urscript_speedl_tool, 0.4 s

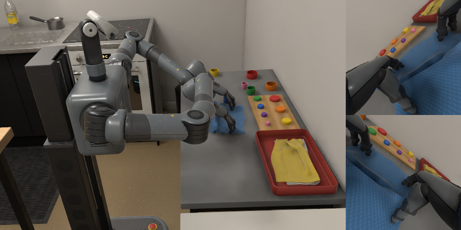R 146 813 1242, 1 100 0, 99 -2 -14, 90, tips 17 -5 124, 28 98 126, 6 105 125, -17 98 121. L 169 816 1420, 2 100 0, -99 2 13, 96, tips 17 16 121, 29 -107 123, 6 -112 123, -18 -105 121. Base. Camera 829, -3 51 86, 100 7 0

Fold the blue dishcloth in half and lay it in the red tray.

speedl(in_tool([0.001, 0.000, -0.002, 0.00, 0.00, 0.00]), a=5) # right
rq_move(19) # right
set_thumb([0.003, -0.013, -0.003]) # right
set_index([-0.001, 0.002, -0.004]) # right
set_middle([0.000, 0.003, -0.002]) # right
set_ring([0.000, 0.000, 0.000]) # right
speedl(in_tool([0.000, -0.001, 0.002, 0.00, 0.00, 0.00]), a=5) # left
rq_move(47) # left
set_thumb([0.000, -0.033, 0.006]) # left
set_index([-0.001, 0.021, 0.007]) # left
set_middle([0.000, 0.014, 0.002]) # left
set_ring([0.001, 0.006, 0.000]) # left
set_base([0.000, 0.000, 0.000])
